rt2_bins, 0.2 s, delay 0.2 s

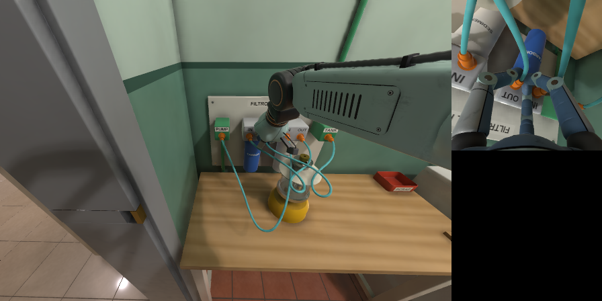R 568 99 247, 56 2 -83, -3 100 1, 7, tips 0 -14 146, -2 2 142, -15 9 146. Base. Camera 112 213 523, 82 3 -57, 4 -100 0

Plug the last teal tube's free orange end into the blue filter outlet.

0 128 128 128 128 128 128 224 128 126 127 130 129 129 128 127 128 128 128 128
